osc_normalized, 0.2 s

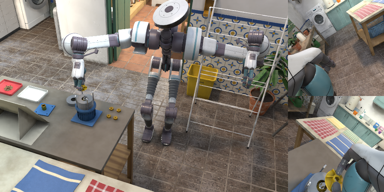R 702 -428 232, 0 0 -100, 100 8 0, 10, tips 24 36 134, 26 76 136, 9 55 79. L 416 528 258, 0 0 -100, -100 0 0, 119, tips 21 14 152, 30 -130 154, 6 -130 154. Base. Camera 1956 128 1253, -77 -11 -63, -17 98 4

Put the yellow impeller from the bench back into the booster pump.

[0.023, 0.041, -0.101, 0.002, 0.002, -0.017, 1.00, 0.000, 0.000, 0.000, 0.000, 0.000, 0.000, 0.000, 0.000, 0.000, 0.000, 0.000, 0.000, 0.000, 0.000, 0.000, -1.00, 0.000, 0.000, 0.000, 0.000, 0.000, 0.000, 0.000, 0.000, 0.000, 0.000, 0.000, 0.000]
